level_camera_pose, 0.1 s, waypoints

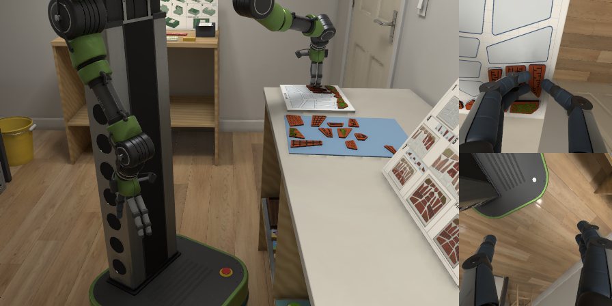R -264 696 1005, 5 99 -14, 64 -14 -76, 126, tips 0 -75 146, 12 74 147, -12 74 147. L 343 495 1693, 0 100 0, 1 0 100, 16, tips 0 17 145, 12 -16 146, -12 -15 146. Base. Camera 1347, 0 43 90, 100 -1 0
R434674501505599486564486424126t500500500i500500500m500500500 L586624673500600500501500600016t500500500i500500500m500500500 B500500500

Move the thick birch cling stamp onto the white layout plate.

L586621673500600499502501600022t500502500i500497501m500497501
